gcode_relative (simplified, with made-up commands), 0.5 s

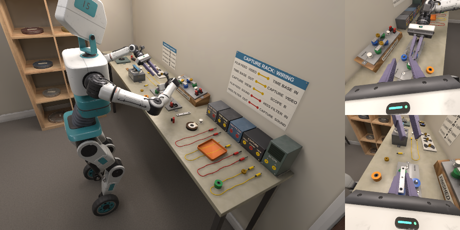R 546 39 69, 0 82 -57, 100 0 0, 17. L 551 139 163, 41 -71 -57, -87 -50 0, 45. Base. Camera -90 -1221 818, 43 70 -57, 87 -48 7

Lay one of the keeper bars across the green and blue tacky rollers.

T1 G91 G1 X0.4 Y0.0 Z-9.9 A0.0 B0.0 C0.0 S0.2
